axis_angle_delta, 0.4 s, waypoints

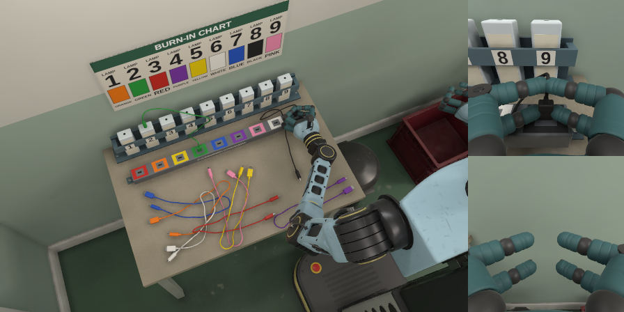R 419 -363 977, 100 0 -9, 0 -100 0, 22, tips 19 -19 109, 19 19 109, -19 19 109, -19 -19 109. L 595 94 863, 99 0 -14, 0 -100 0, 0, tips 19 5 106, 19 -5 108, -19 -13 108, -19 13 108. Base. Camera -33 547 2125, 39 -14 -91, -37 -93 -1

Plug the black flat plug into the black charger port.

right position: 0.2 0.1 0.0; rotation: -0.70 0.72 0.04 0.1; gripper: 2.2; thumb: 0.0 0.0 0.0; index: 0.0 0.0 0.0; middle: 0.0 0.0 0.1; ring: 0.0 0.0 0.0
left position: -0.6 -0.1 0.1; rotation: 0.95 0.10 -0.28 0.1; gripper: 2.2; thumb: 0.0 1.5 0.3; index: 0.0 -1.5 0.2; middle: 0.0 -0.7 0.1; ring: 0.0 0.7 0.1
base: 0.0 0.0 0.0
